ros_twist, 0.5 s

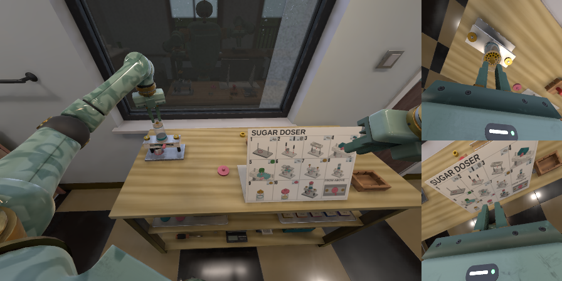R 480 -192 346, 48 10 -87, 18 -98 -1, 14. L 547 449 230, 2 1 -100, 71 -70 1, 17. Base. Camera 149 31 570, 69 28 -67, 37 -93 0

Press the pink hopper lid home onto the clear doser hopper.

right_twist: {linear: {x: 0.000, y: 0.000, z: 0.000}, angular: {x: 0.00, y: 0.00, z: 0.00}}
right_gripper: {position: 0.014}
left_twist: {linear: {x: -0.087, y: -0.169, z: 0.003}, angular: {x: 0.16, y: -0.28, z: -0.50}}
left_gripper: {position: 0.017}
cmd_vel: {linear: {x: 0.000, y: 0.000}, angular: {z: 0.000}}
